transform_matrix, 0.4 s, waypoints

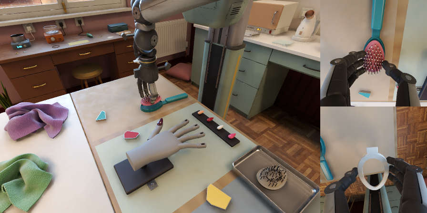R 380 -97 928, 0 -3 -100, -18 -98 3, 70, tips 0 -45 145, 23 38 146, 0 43 147, -23 40 147. L 491 113 857, 0 -3 -100, 19 98 -3, 41, tips 0 28 145, 23 -26 146, 0 -30 147, -23 -26 146. Base. Camera 792 620 1252, -45 -65 -61, -81 59 -3
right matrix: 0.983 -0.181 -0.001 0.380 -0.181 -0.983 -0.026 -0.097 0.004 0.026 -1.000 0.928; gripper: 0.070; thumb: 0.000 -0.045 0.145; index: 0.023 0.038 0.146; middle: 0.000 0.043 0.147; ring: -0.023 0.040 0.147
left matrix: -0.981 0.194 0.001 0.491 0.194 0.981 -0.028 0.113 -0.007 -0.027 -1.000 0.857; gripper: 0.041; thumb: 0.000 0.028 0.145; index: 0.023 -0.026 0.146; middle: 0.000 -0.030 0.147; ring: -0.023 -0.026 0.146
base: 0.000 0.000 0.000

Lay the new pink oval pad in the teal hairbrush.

right matrix: 0.983 -0.181 -0.001 0.380 -0.181 -0.983 -0.024 -0.097 0.004 0.024 -1.000 0.928; gripper: 0.054; thumb: 0.000 -0.020 0.141; index: 0.023 0.025 0.145; middle: 0.000 0.025 0.145; ring: -0.023 0.026 0.145
left matrix: -0.981 0.194 0.002 0.490 0.194 0.981 -0.029 0.114 -0.007 -0.028 -1.000 0.840; gripper: 0.026; thumb: 0.000 0.014 0.141; index: 0.023 -0.020 0.145; middle: 0.000 -0.018 0.144; ring: -0.023 -0.021 0.145
